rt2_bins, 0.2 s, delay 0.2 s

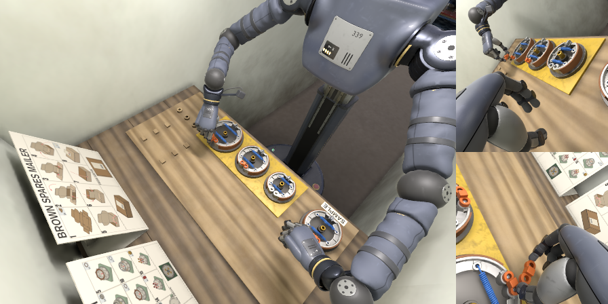R 483 -191 100, -1 0 -100, 83 55 -1, 22, tips 15 21 124, 15 71 125, 6 44 67, -10 42 60, -22 41 54. L 565 272 144, 1 -24 -97, 44 87 -21, 31, tips 15 -24 124, 24 -70 125, 7 -70 126, -10 -40 66, -22 -39 60. Base. Camera 806 239 800, -39 -40 -83, -75 66 3

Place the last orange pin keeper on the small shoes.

0 123 165 128 128 128 157 237 128 128 128 128 128 128 128 128 128 128 128 128 128 128 128 128 128 128 128 128 128 172 128 128 128 128 128 128 128 128 128 128 128 128 128 128 128 128 128 128
